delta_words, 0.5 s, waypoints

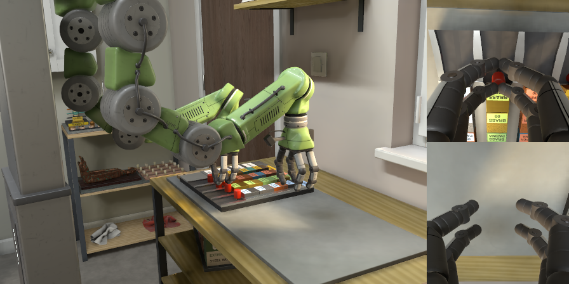R 201 375 1106, 0 100 0, -42 0 91, 46, tips 19 -31 147, 18 31 147, -18 31 147, -18 -31 147. L 11 427 1304, -10 99 -5, -42 0 91, 0, tips 18 7 146, 18 -6 146, -18 -6 145, -18 8 145. Base. Camera 498, -1 23 97, 100 4 0

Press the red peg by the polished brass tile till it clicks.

R right 0 tipaway 0 open 1t500500500i500500500m500500500r500500500 L left 7 down 25 near 2 tipleft 1t500497499i500504498m500503499r500497499 B500500500
